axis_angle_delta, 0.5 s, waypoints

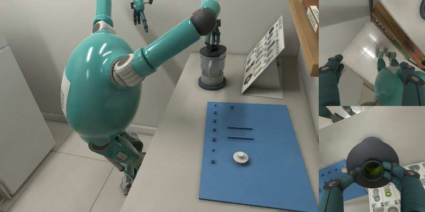R 529 -108 217, 5 -7 -100, 82 57 0, 43, tips 0 -30 145, 12 30 146, -12 31 146. L 287 236 278, 0 0 -100, 0 -100 0, 126, tips 0 75 145, 12 -74 147, -12 -74 147. Base. Camera -142 -1112 767, 27 75 -60, 91 -40 -9

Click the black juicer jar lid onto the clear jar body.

right position: 0.0 0.0 -0.2; rotation: 0.84 0.54 0.00 3.8; gripper: 2.9; thumb: 0.0 3.1 -1.2; index: 0.0 -2.6 -0.8; middle: 0.0 -2.6 -0.8
left position: 0.0 0.0 0.0
base: 0.0 0.0 0.0
